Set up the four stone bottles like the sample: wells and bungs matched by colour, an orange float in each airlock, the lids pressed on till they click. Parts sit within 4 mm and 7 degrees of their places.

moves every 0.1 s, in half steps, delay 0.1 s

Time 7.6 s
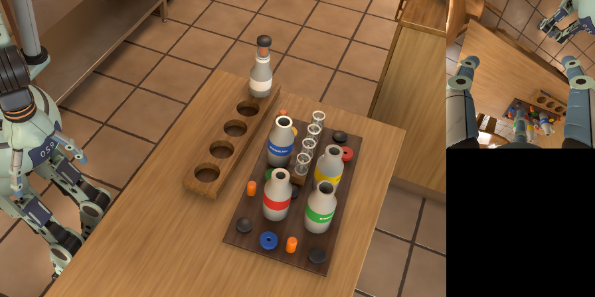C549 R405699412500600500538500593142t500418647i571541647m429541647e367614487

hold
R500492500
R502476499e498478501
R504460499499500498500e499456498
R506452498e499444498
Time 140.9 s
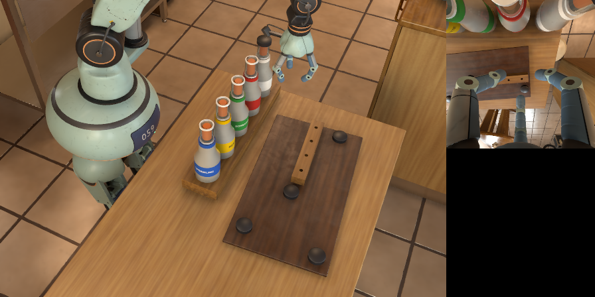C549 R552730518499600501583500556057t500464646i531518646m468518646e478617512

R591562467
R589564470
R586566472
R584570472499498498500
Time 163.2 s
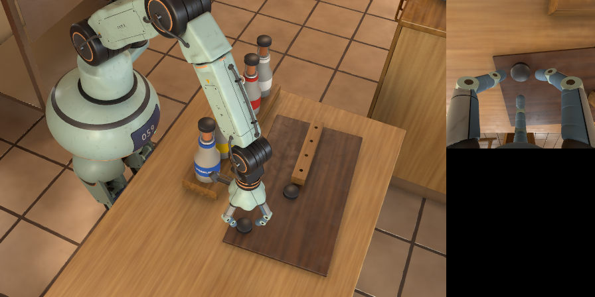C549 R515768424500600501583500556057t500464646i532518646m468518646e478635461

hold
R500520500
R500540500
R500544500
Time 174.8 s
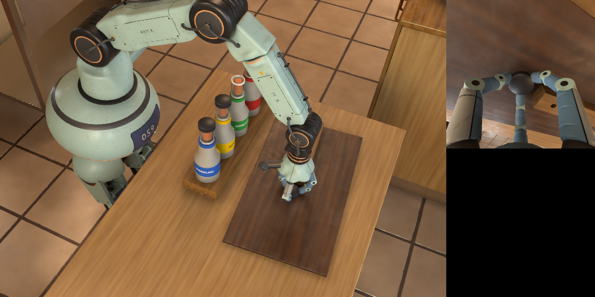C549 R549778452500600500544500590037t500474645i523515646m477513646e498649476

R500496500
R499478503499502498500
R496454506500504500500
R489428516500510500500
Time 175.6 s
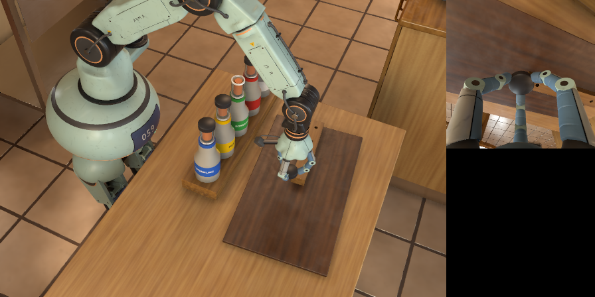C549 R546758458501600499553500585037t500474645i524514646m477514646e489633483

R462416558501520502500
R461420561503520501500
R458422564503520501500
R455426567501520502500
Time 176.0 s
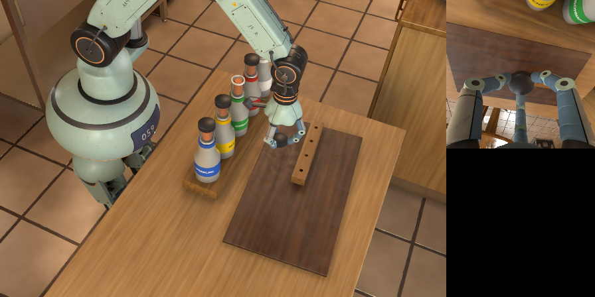C549 R537740470501600500565500576037t500474645i524514646m477514646e476618492

R456428569501520502500
R455432572501520502500
R452436575501520502500
R447448579503518501500
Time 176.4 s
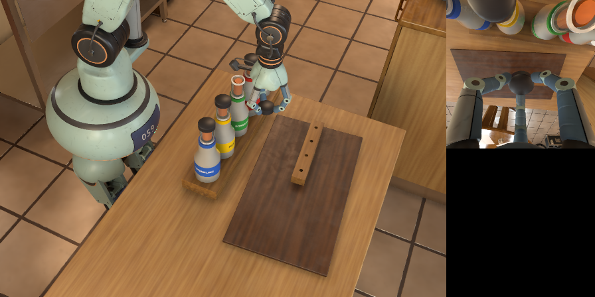C549 R528724485501600499576500565037t500474645i524514646m477514646e461607501

R447462579503514501500
R456482569501510502500
R468500553
R484504529
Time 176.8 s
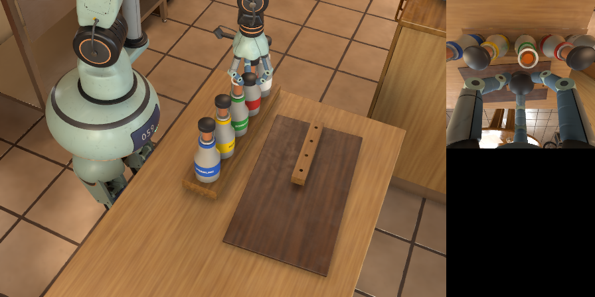C549 R517715502501600499583500556037t500474645i524514646m477514646e446601507

R495502509
hold
Ri465476475m536480476
R498502501
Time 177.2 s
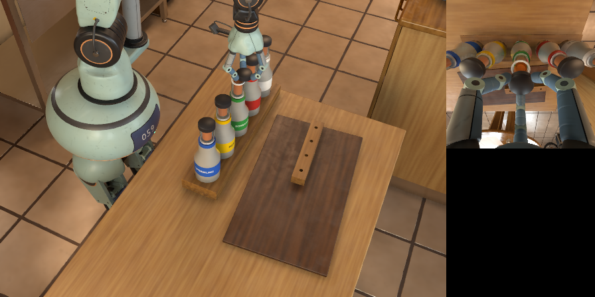C549 R515716505500600499583500556037t500474645i524514646m477514646e445601508

R485510506
R474518511
R482518508
R493516503
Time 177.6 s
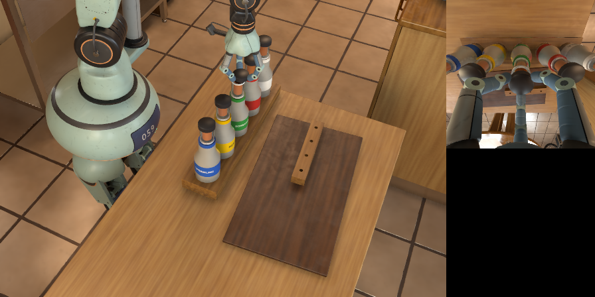C549 R512718507500600500583500556037t500474646i524514646m478514646e444601508

R500514500
R502514499
R499516498
R500518500
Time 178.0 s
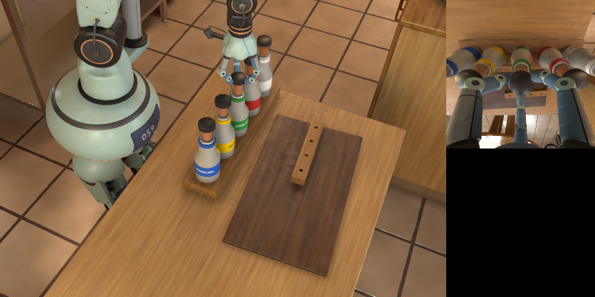C549 R511721507500600500583500556037t500474646i524514646m478514646e446601508

R500518500
R500520500
R500520500i463479475
R500516500
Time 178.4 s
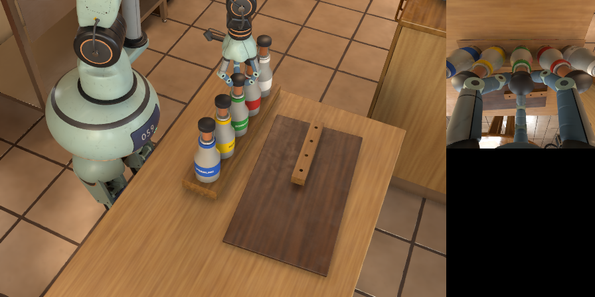C549 R511723507500600500583500556037t500474645i524514646m478514645e447601508

R499508498
R499498498
R499490498
R501484497
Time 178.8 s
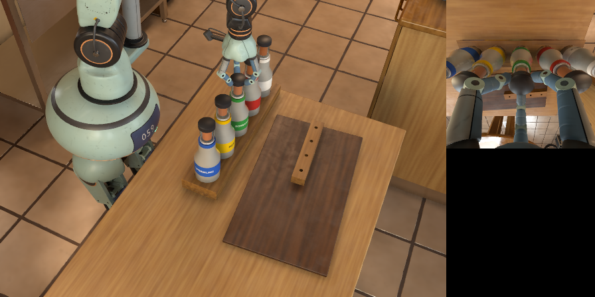C549 R511722507500600500583500556037t500474645i524514646m478514645e446601508

R502486499
R500494500
hold
hold
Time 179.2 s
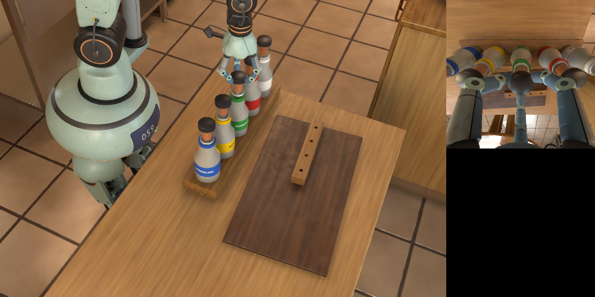C549 R511720507500600500583500556037t500474645i524514646m477514645e445601508

hold
hold
hold
hold
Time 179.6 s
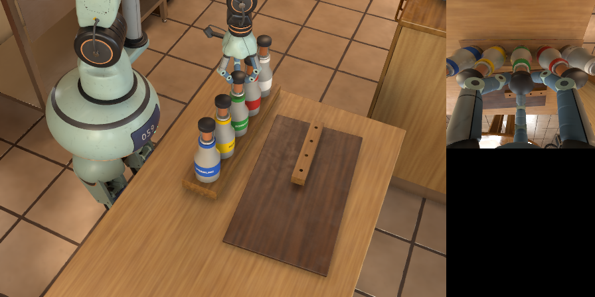C549 R511720507500600500583500556037t500474645i524514646m477514645e445601508

hold
hold
hold
R499508498
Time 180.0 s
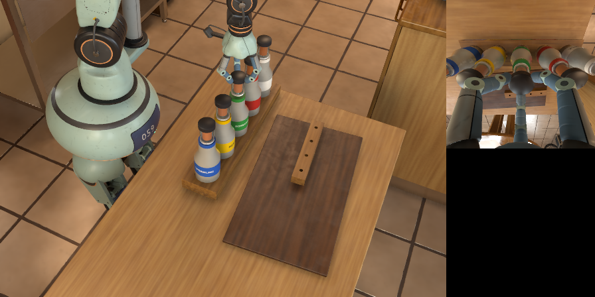C549 R511720507500600500583500556037t500474645i524514646m477514645e445601508

R501516497
hold
hold
R500500500
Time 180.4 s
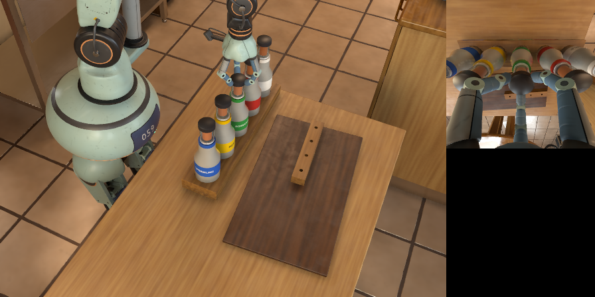C549 R511722507500600500583500556037t500474645i524514646m477514645e446601508

hold
hold
hold
hold
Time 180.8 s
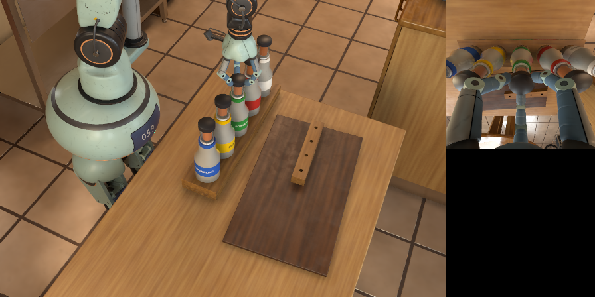C549 R511722507500600500583500556037t500474645i524514646m477514645e446601508

R500498500t500522490i472482483m528484483
Rt500508497i489493496m511494496
R500496500t500499500i501500500m499500500
R500492500t500497500i502502500m497501500
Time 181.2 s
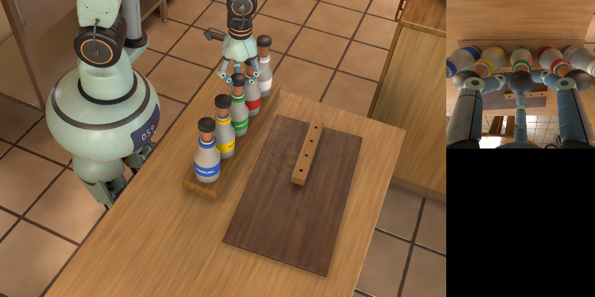C549 R511722507500600500583500556038t500474646i525514646m477514646e446601508

R498476501t500496500i503503500m496502500
R493454503t500482500i514508500m484509500
R480426509t500470500i525514500m474515500
R469410513t500475500i521512500m478513500
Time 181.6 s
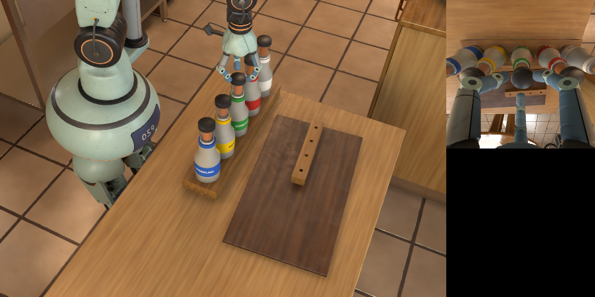C549 R511717507500600500583500556050t500467646i529518646m472517646e442600508

R469418513t500486500m486508500
R479440511
R490468507
Ri501500500
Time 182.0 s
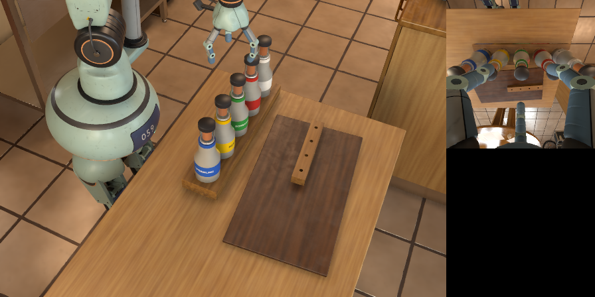C549 R505700510500600499583500556099t500443646i550529646m450529647e427598509

hold
hold
hold
hold
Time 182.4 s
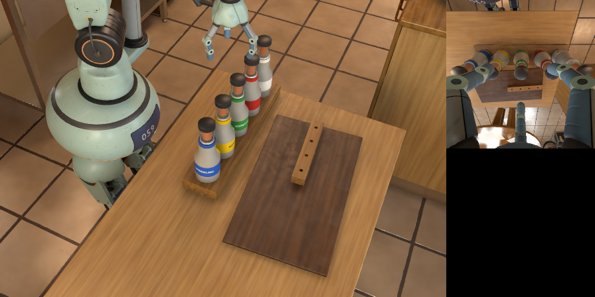C549 R504699510500600500583500556099t500443646i550529646m450529647e426598509

hold
hold
hold
hold
